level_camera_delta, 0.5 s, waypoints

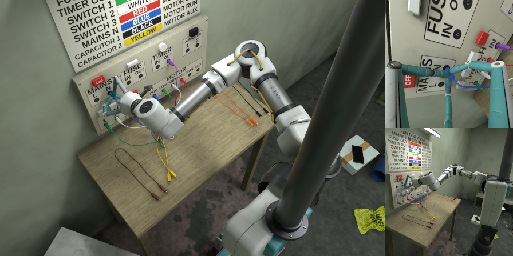R -301 790 752, -64 39 66, 9 89 -44, 5, tips 0 -4 162, 11 3 167, -11 5 166. Base. Camera 1036, 1 80 60, 100 -1 0

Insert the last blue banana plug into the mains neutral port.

R493501509500500500495t500501499i486495492m514495493 B500500500
